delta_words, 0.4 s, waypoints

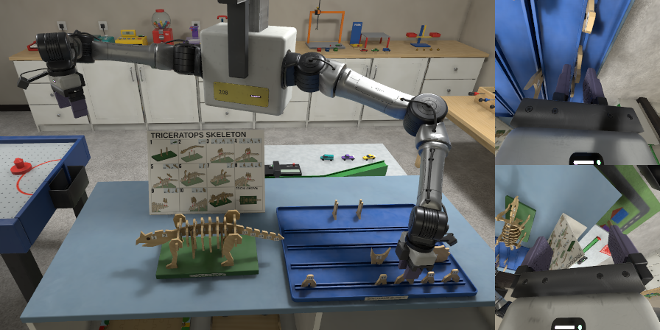R -514 393 935, 0 100 0, -73 0 69, 94. L 450 746 638, 0 100 1, 4 1 -100, 24. Base. Camera 813, 0 53 84, 100 0 0

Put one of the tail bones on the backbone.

R right 0 L right 0 close 24 B500500500
